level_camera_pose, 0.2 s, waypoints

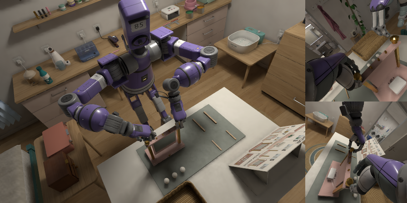R -158 799 446, -1 100 -2, 98 1 18, 35, tips 15 22 124, 23 72 125, 6 72 125, -10 40 66. L 9 839 543, 1 100 -2, -27 2 96, 19, tips 15 -30 124, 24 -64 125, 6 -63 126, -10 -43 56. Base. Camera 1087, -12 75 65, 99 15 0
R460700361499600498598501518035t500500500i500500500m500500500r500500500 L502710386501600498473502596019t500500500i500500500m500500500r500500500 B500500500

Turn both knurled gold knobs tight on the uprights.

R461702362500600500599500517038t500498500i500501500m500501500 L502710386501600498473502596004t503479493i498510497m500512495
